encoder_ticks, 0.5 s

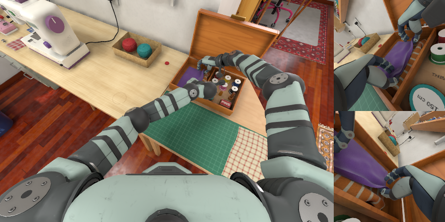R joints 89 26 45 42 -4 -36 -78, 693 -206 782, 14 15 -98, 63 74 21, 22, tips 12 22 104, 20 57 105, 6 57 105, -9 34 55. L joints 56 -16 114 59 20 88 -57, 562 -153 782, 23 -22 -95, -81 -58 -7, 21, tips 13 -22 104, 20 -56 105, 6 -56 105, -9 -33 56. Torso joints 653. Base. Head 0 62. Camera 120 -2 1366, 46 0 -89, 0 -100 0
3064,2342,2564,2528,2004,1642,1155,22,12,22,104,20,57,105,6,57,105,-9,34,55,2683,1861,3343,2716,2270,3044,1405,21,13,-22,104,20,-56,105,6,-56,105,-9,-33,56,653,0,0,2048,2047,2754

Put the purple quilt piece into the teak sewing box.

3136,2356,2546,2589,2029,1649,1173,23,12,22,105,20,56,105,6,56,105,-9,34,55,2693,1864,3404,2766,2299,3099,1378,22,13,-22,104,20,-56,105,6,-56,105,-9,-33,55,653,0,0,2048,2047,2754
